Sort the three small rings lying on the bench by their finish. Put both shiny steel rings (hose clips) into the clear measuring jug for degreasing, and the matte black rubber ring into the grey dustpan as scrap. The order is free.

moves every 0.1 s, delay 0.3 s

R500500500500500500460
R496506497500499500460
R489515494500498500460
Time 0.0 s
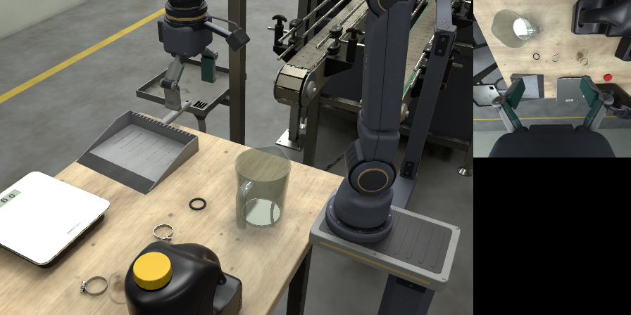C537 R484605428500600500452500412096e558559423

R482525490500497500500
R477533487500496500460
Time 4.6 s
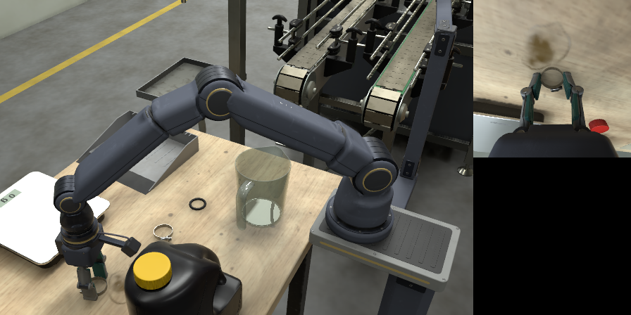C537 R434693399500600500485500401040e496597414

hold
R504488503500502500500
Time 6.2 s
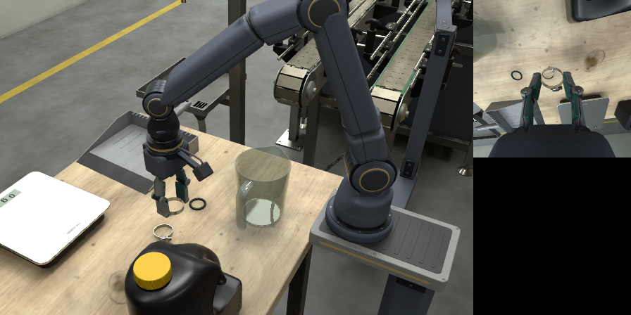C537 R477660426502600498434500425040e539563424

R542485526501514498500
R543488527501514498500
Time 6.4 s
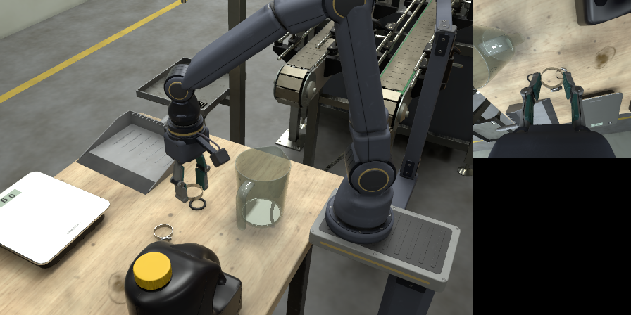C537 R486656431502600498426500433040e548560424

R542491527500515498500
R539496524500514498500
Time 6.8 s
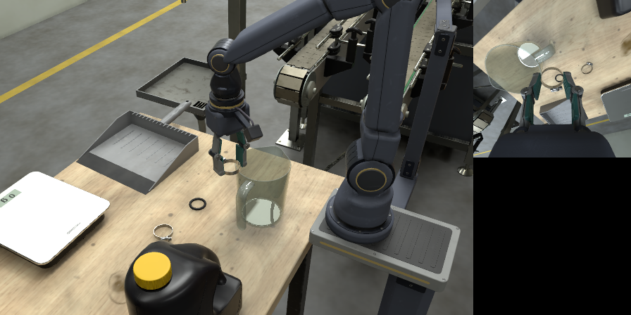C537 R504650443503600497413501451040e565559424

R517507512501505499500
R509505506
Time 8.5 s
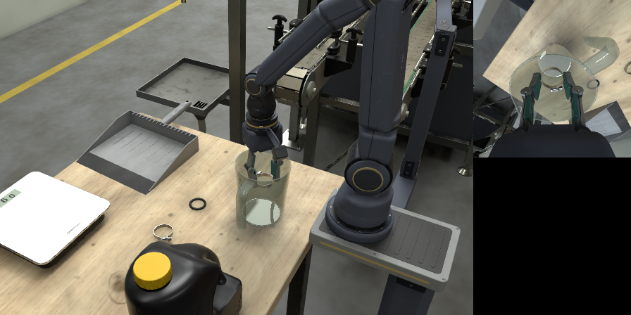C537 R518674451506600496407505464040e552560428

R500517500500500500510
R500509499500500500508
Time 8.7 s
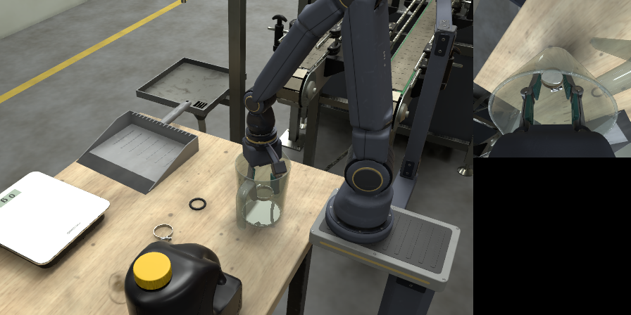C537 R518682451506600496407505464040e543562431

hold
hold
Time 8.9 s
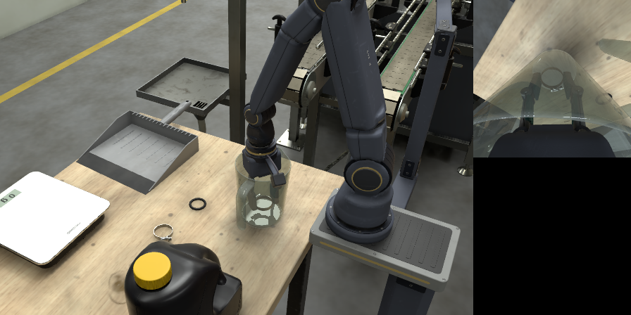C537 R518688451506600496407505464040e538564433

hold
hold
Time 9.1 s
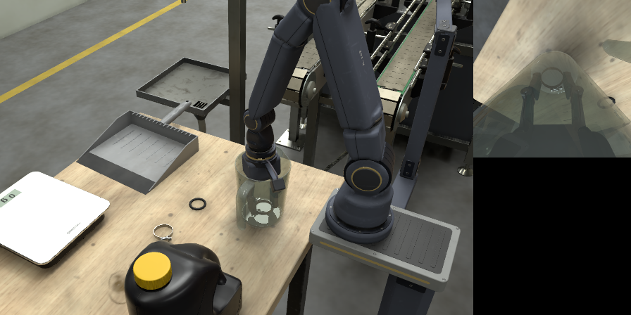C537 R518689451506600496407505464040e537564434

hold
hold
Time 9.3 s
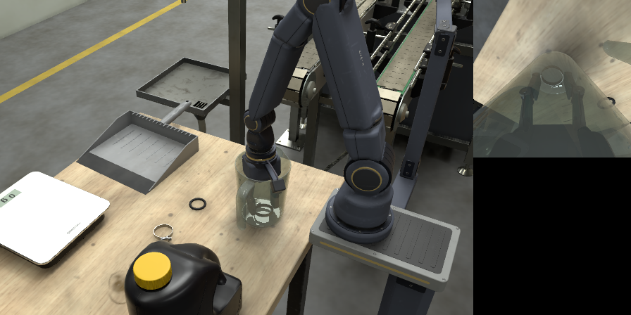C537 R518689451506600496407504464048e538564434

R500488500
R500474500
R500463501
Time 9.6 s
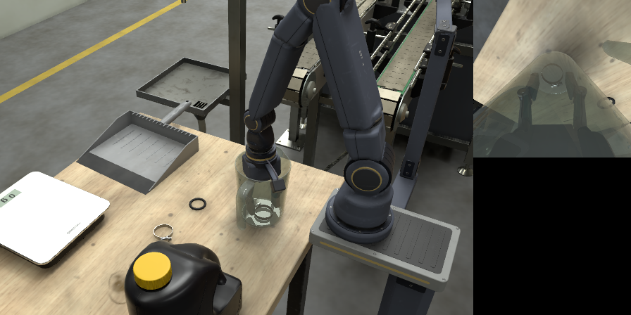C537 R518689451506600496407504464048e538564434

R500456500500500500500
R500452500500500501500
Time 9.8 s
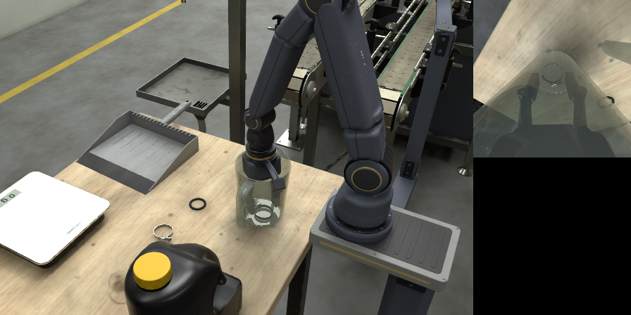C537 R518685451506600496407504464048e544561431

R499451500
R492454498501500500500
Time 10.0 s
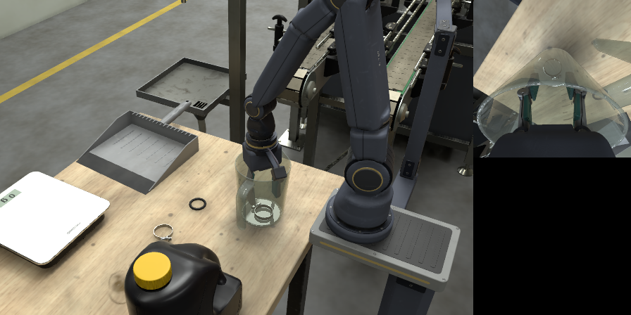C537 R518676451506600496407504464048e555559427

R483459495501500500507
R470472491
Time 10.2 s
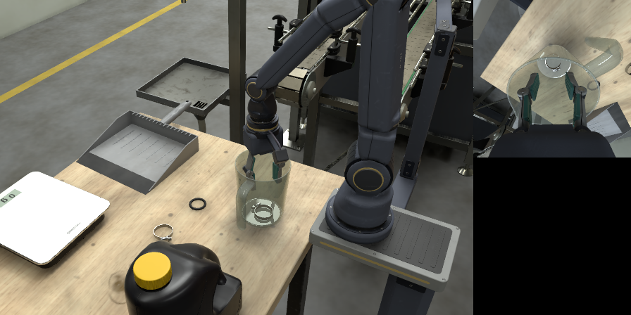C537 R518665451504600497407503464048e566559424

R460485489500500500500
R455499487500500501500
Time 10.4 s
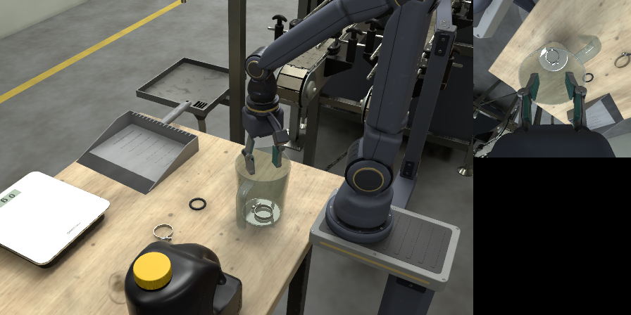C537 R515655450504600498407503464048e570559423

R453509487
R454516487500500501500
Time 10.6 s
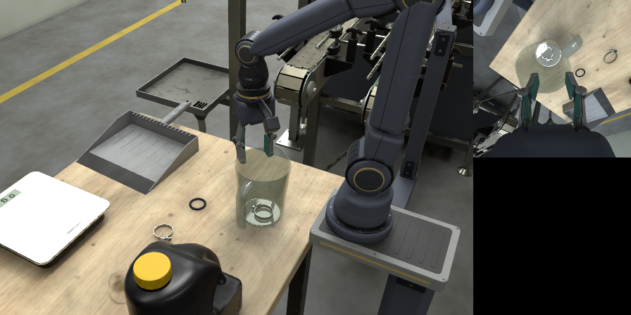C537 R508650448504600498407503464049e565559424

R456521487500500502500
R458525488
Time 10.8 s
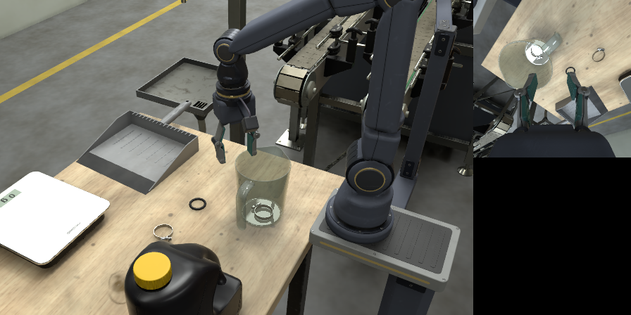C537 R498650445504600498407503464055e556559425

R459528489501500502500
R462532489
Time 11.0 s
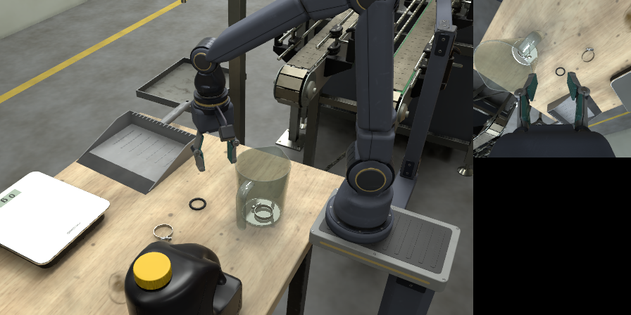C537 R488654442503600498407503464055e546561426

R466535490
R473535492500500502500e465518496
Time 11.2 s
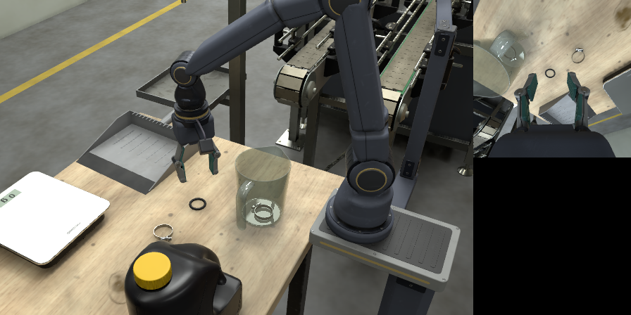C537 R479660440503600499407502464055e536564427

R480533494
R487527497
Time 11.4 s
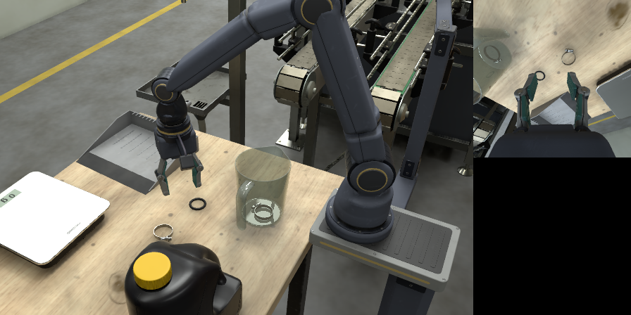C537 R471668438502600499407502464055e527568427

R494520499
R498511500
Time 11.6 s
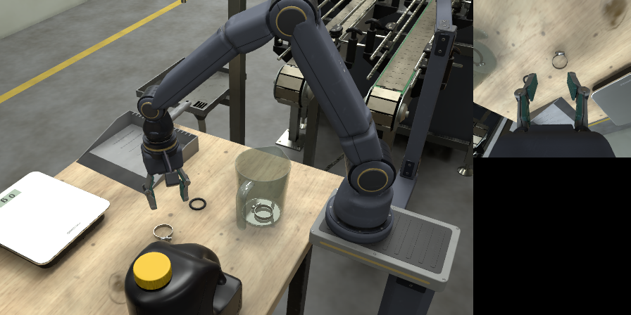C537 R465675436501600500407501464055e520572426

R500503500500500501500
hold
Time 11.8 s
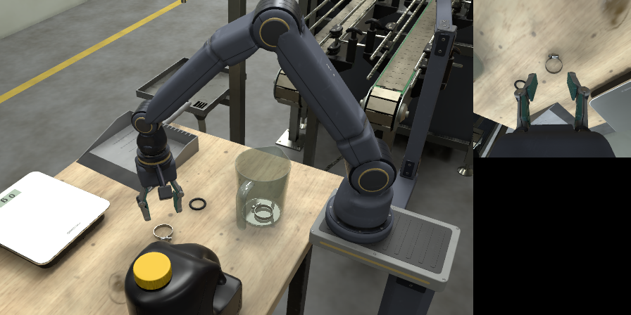C537 R463681436501600499407501464055e516574426

R500500500
hold
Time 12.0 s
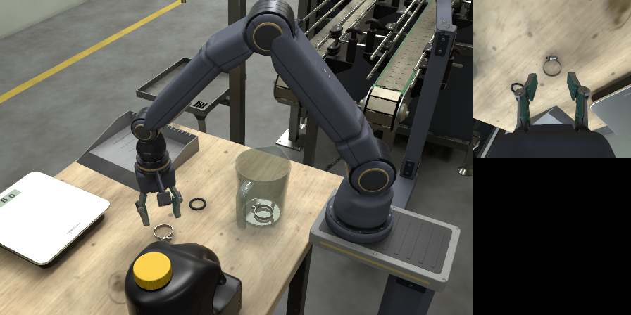C537 R463682436501600499407501464055e516574426

hold
hold
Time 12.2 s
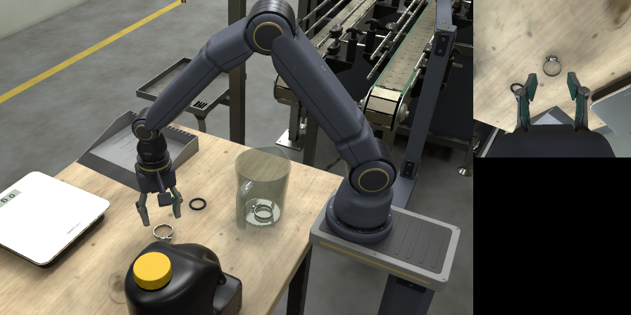C537 R463682435500600499407500464055e516574426

R500513499
R500525499
R501525499
R501519500
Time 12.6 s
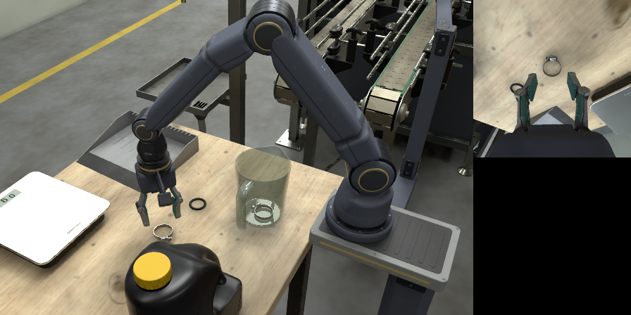C537 R463683435500600500407500464055e515575426

R500510500
hold
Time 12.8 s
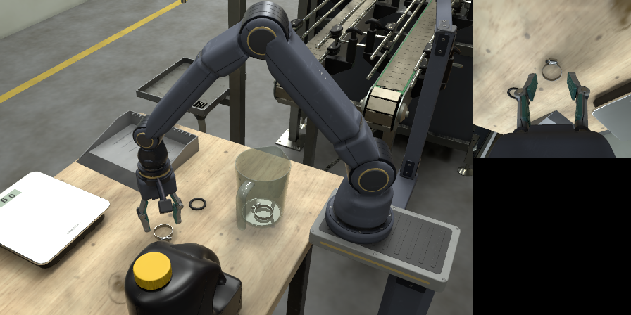C537 R463689435500600500407500464055e512578426

hold
R500500500500500500479
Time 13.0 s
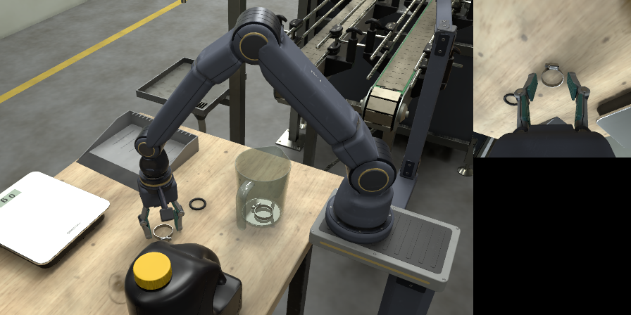C537 R463693435500600500407500464055e510579427

hold
hold
